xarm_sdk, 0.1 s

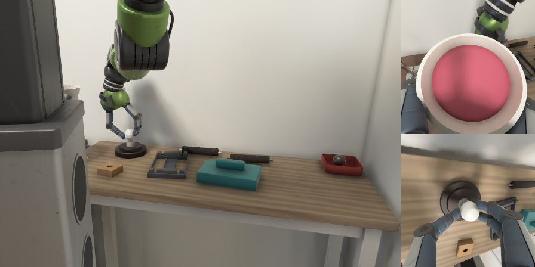R 594 -146 69, -9 -34 -94, -24 -91 35, 26, tips 0 -21 145, 12 23 146, -12 22 146. L 526 28 174, 55 -48 -69, -65 -76 1, 81, tips 0 50 145, 12 -46 147, -12 -50 146. Base. Camera -416 -183 369, 94 -19 -29, -19 -98 2
right.set_servo_cartesian([594.0, -145.5, 68.8, 159.6, 0.3, -14.6])
right.set_gripper_position(174)
right.move_thumb(0.0, -20.5, 144.7)
right.move_index(11.5, 22.5, 146.3)
right.move_middle(-11.5, 22.3, 146.2)
left.set_servo_cartesian([526.3, 27.9, 173.6, 179.5, -46.5, -40.4])
left.set_gripper_position(546)
left.move_thumb(0.0, 50.2, 145.3)
left.move_index(11.5, -46.3, 146.8)
left.move_middle(-11.5, -49.7, 146.5)
base.move(0.0, 0.0, 0.0)

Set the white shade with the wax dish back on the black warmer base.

right.set_servo_cartesian([597.1, -147.4, 67.0, 159.8, -0.2, -48.6])
right.set_gripper_position(74)
right.move_thumb(0.0, -7.4, 140.2)
right.move_index(11.5, 10.7, 142.9)
right.move_middle(-11.5, 11.7, 142.7)
left.set_servo_cartesian([525.9, 27.8, 174.6, 179.5, -46.4, -40.4])
left.set_gripper_position(448)
left.move_thumb(0.0, 26.0, 143.4)
left.move_index(11.5, -29.3, 145.0)
left.move_middle(-11.5, -28.9, 145.5)
base.move(-0.1, 0.0, 0.0)
